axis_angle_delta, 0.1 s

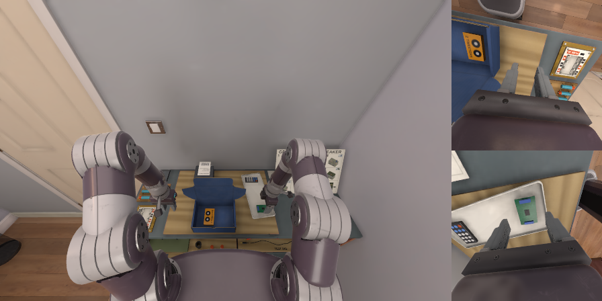R 410 -213 76, -1 9 -100, -100 -3 1, 73. L 345 267 172, -2 0 -100, 1 100 0, 36. Base. Camera 25 0 861, 72 0 -70, 0 -100 0

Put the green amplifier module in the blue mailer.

right position: -0.1 0.0 -1.0; rotation: 0.18 0.49 -0.85 0.1; gripper: 7.0
left position: 0.0 0.0 0.0
base: 0.0 0.0 0.0
